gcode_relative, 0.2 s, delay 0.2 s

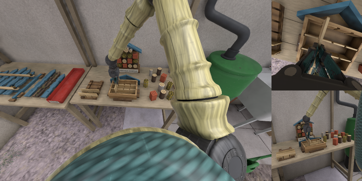R 759 -144 141, 5 -3 -100, -50 -87 0, 5. Head -26 49. Camera 120 -35 736, 58 -29 -76, -44 -90 0

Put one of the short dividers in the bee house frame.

G91 G1 X-0.2 Y0.0 Z-5.9 A0.0 B0.0 C0.0 S0.0
